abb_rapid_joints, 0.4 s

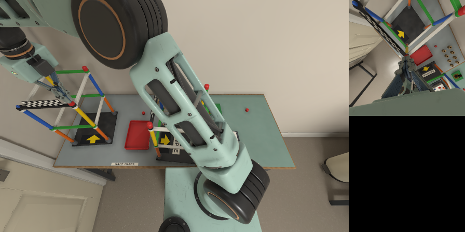R joints -48 40 25 62 -16 80 3, 322 527 412, 1 2 -100, 92 -39 0, 0. Torso joints 445. Base. Head 0 57. Camera -13 131 808, 54 0 -84, 0 -100 0
MoveAbsJ [-47.6,40.5,25.1,61.9,-16.2,79.9,2.6], vmax, fine, tool0;
g_MoveTo 0.0;
Set_torso [445.1];
Set_base [0.0,0.0,0.0];
Set_head [-0.1,57.4];

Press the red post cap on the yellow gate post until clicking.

MoveAbsJ [-47.9,40.7,25.0,60.2,-16.0,82.2,2.3], vmax, fine, tool0;
Set_torso [443.9];
Set_head [-0.2,57.3];
